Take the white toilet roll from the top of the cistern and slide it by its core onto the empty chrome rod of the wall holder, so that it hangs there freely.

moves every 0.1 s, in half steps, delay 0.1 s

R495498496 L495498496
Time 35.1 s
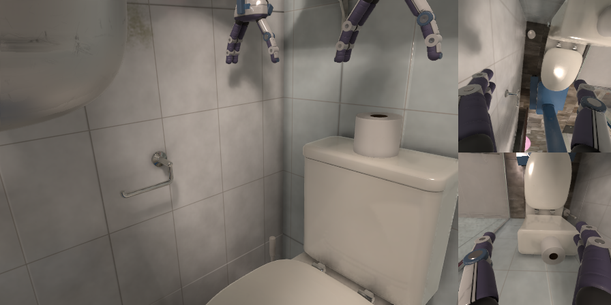C517 R565501385500600500434500575126t500425646i512574647m488574647e511410327 L515501456500600500567500426126t500575645i512426647m488426647e455416401

L499498498
L503506501504500498500
L508518503507500496500
L516530505512502493500
R496498497 L525540509518504491500
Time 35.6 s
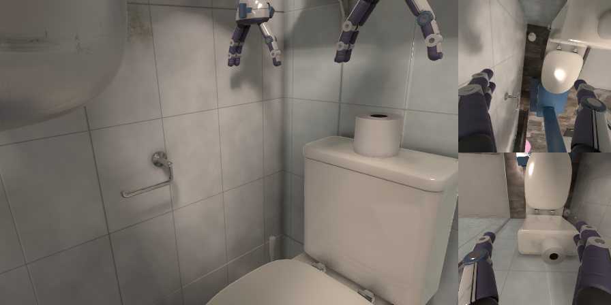C517 R565501385500600500433500575126t500425646i512574647m488574647e511410327 L518504458501600503567501426126t500575645i512426647m488426647e456417401

L535550511521504489500
L541560510524506485500
L548566509526508482500
L552568504529510478500
L559568496531514472500
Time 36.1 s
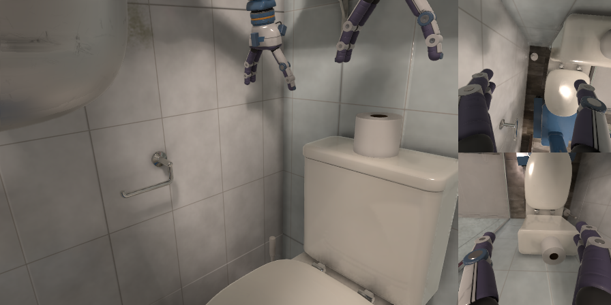C517 R565501385500600500433500575126t500425646i512574647m488574647e511410327 L529519462514596523563509423126t500575645i512426647m488426647e462422400

L561564488529516469500
L565562477527518465500
L565558465524522465500
L562552449522524464500
L556542439518524461500
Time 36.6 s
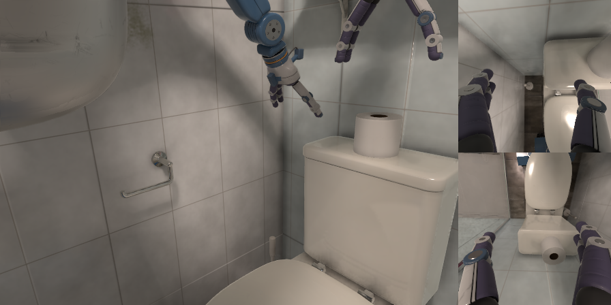C517 R565501385500600500433500575126t500425646i512574647m488574647e511410327 L547535457544581539553511416126t500575645i512426647m488426647e470431396

L552530436514524459500
L547522430512524458500
L539514428508524460500
L530506428505522463500
L522500430502520465500
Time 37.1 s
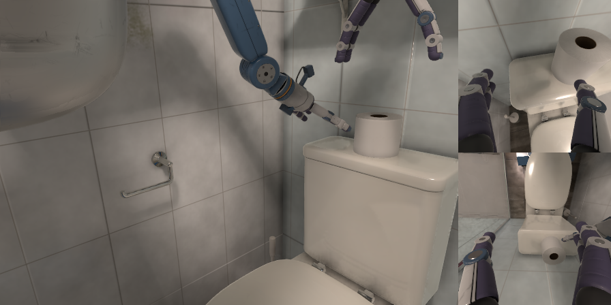C517 R565501385500600500433500575126t500425646i512574647m488574647e511410327 L561542440578553533537504407126t500575645i512426647m488426647e477441391

L516496435499518469500
L510494445499516476500
L504494452499512480500
L501494463499508485500
L500496478499506489500
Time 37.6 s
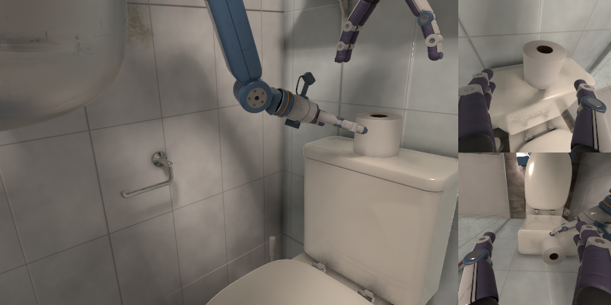C517 R565501385500600500433500575126t500425646i512574647m488574647e511410327 L564541427590536523526498403126t500575645i512426647m488426647e479446389

L499496489
hold
hold
hold
hold
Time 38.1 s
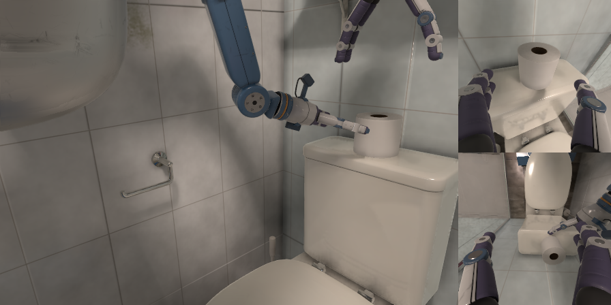C517 R565501385500600500433500575126t500425646i512574647m488574647e511410327 L564540426592534522524497403126t500575645i512426647m488426647e479446389

hold
L497494495
L496494493
hold
hold
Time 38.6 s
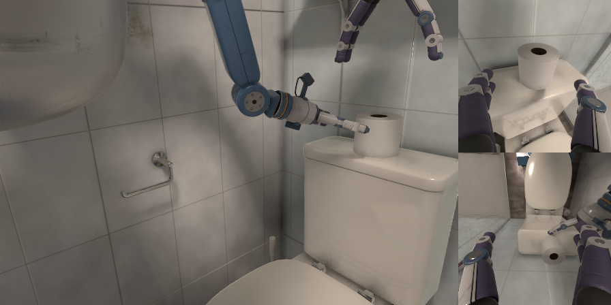C517 R565501385500600500433500575126t500425646i512574647m488574647e511410327 L564540426591534522524497403126t500575645i512426647m488426647e479446389

hold
hold
hold
hold
hold
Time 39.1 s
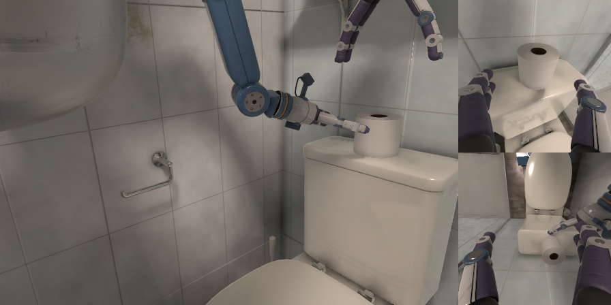C517 R565501385500600500433500575126t500425646i512574647m488574647e511410327 L564540426591534522524497403126t500575645i512426647m488426647e479446389

hold
L511504494t500497500i500501500m500501500
L524510494t500496501i500504501m500504501
L541516496501498502500t500496500i500505500m500505500
L552518500502496504500t500496500i500505500m500505500
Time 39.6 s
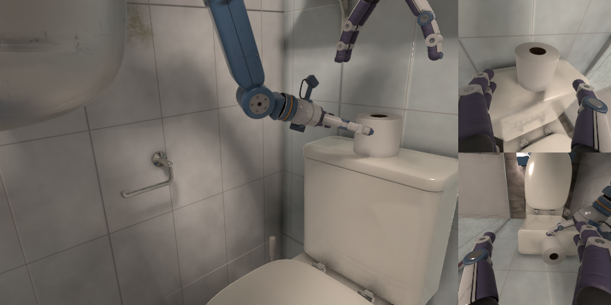C517 R565501385500600500433500575126t500425646i512574647m488574647e511410327 L569542426591534523525497403125t500572646i512429647m488429647e480450388

L557516501502496504500
L556512502500496504500t500497500i500504500m500504500
L549508503500498504500t500497500i500504500m500504500
L540504504502498504500t500492500i500504500m500504500
L531502504t500497500i500504500m500504500
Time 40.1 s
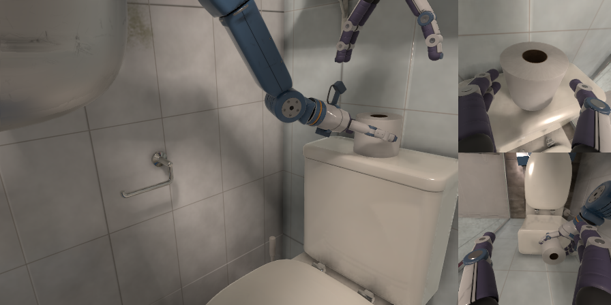C517 R565501385500600500433500575126t500425646i512574647m488574647e511410327 L582546427589537525528499404114t500567646i512435647m488435647e482459388

L522502500t500498499i500504499m500504499
Lt500499499
L499496494t500498500i500503500m500503500
Lt500498500i500501500m500501500
Lt500497501i500504501m500504501
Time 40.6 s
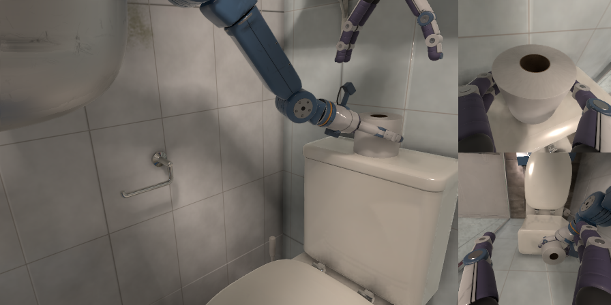C517 R565501385500600500433500575126t500425646i512574647m488574647e511410327 L587547429589538526528500404104t500562646i512441647m488441647e482464388

Lt500496500i500505500m500505500
Lt500496500
Lt500497500i500499500m500499500
Lt500497500
Lt500500501i500503500m500502500
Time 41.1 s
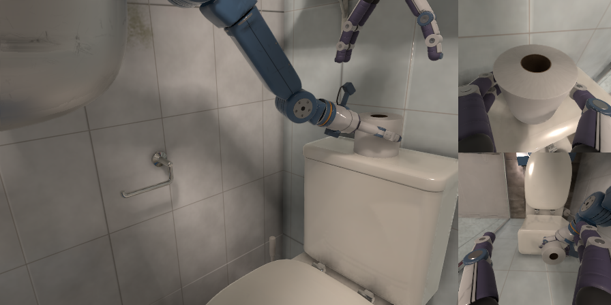C517 R565501385500600500433500575126t500425646i512574647m488574647e511410327 L587547429589538526528500404099t500558646i512442647m488442647e482464388

Lt500496500i500507500m500506500
Lt500495501i500508501m500508501
Lt500494500
Li500507501m500507501
Lm500506500
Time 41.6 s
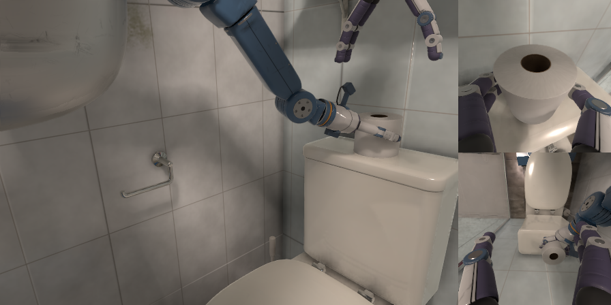C517 R565501385500600500433500575126t500425646i512574647m488574647e511410327 L587547429589538526528500404095t500556646i512444647m488445647e482464388

hold
hold
L493492499489502497500
L490488507479502495500
L489484513476500492500t500495500i500506500m500506500
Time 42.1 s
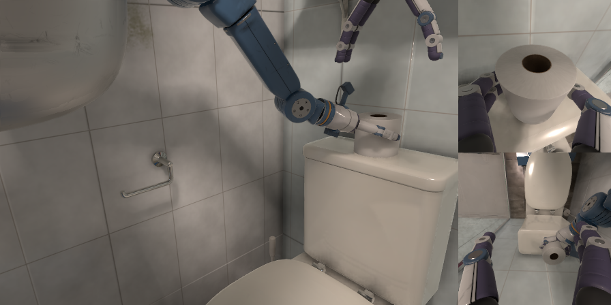C517 R565501385500600500433500575126t500425646i512574647m488574647e511410327 L586547430589538524528496404093t500556646i512446647m488446647e482464389

L488482515477500492500i500503500
L488474511484500495500m500503500
L487464505i500503500m500500501
L475458495496502502500t500489501i500507500m500503500
L456456489496504505500t500491501m500506500
